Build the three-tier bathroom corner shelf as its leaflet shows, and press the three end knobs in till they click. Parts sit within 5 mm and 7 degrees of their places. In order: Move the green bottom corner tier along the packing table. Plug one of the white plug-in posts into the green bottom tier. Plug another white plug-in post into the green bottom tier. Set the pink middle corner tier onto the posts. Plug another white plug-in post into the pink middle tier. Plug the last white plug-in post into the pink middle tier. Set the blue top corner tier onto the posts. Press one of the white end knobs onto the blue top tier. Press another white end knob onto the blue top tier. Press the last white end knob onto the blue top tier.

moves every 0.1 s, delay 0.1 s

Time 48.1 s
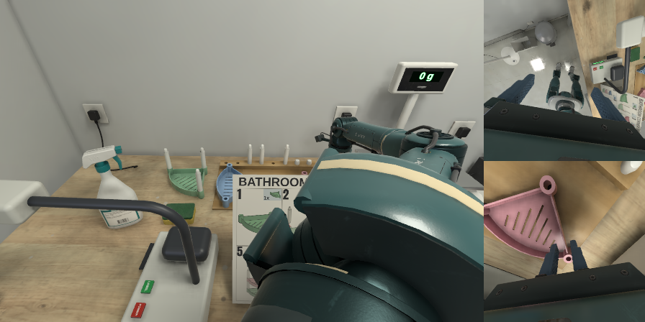C535 R580632402501600500572500569024e582555331 L408515254500600500553500585110e424477183 E442534

R501515500
hold
R500501500
hold
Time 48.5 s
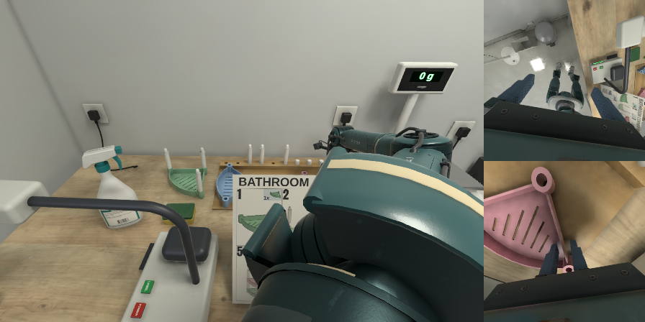C535 R580637402501600500572500569024e581556332 L408515254500600500553500585110e424477183 E442534

R500500500500500499476
hold
hold
hold
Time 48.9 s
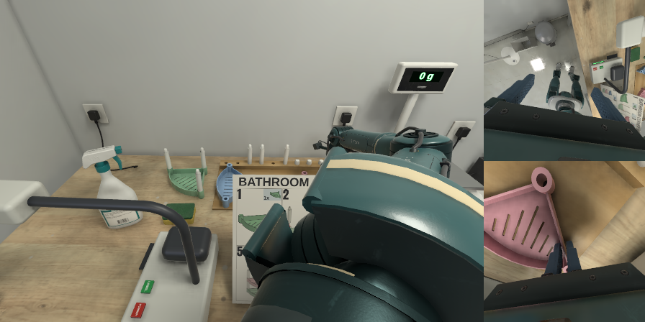C535 R580637402501600500572499569003e581555332 L408515254500600500553500585110e424477183 E442534

hold
hold
R500496500
R500488500
